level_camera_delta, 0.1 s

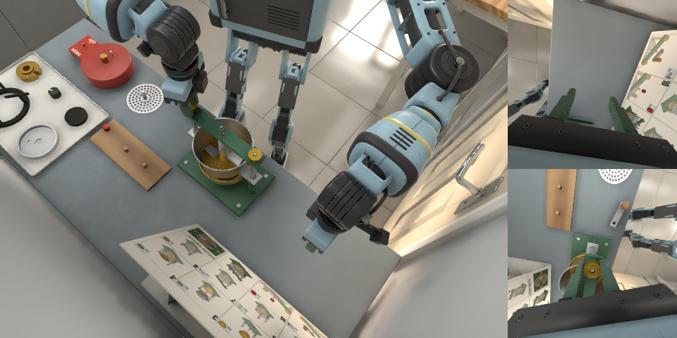R -123 666 473, 1 100 0, 27 0 96, 27. L 162 731 196, 0 100 0, -65 0 -76, 60. Base. Camera 884, 3 90 43, 100 -3 0

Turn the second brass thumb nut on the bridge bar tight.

R500499500500500500513 L500500500 B500500500
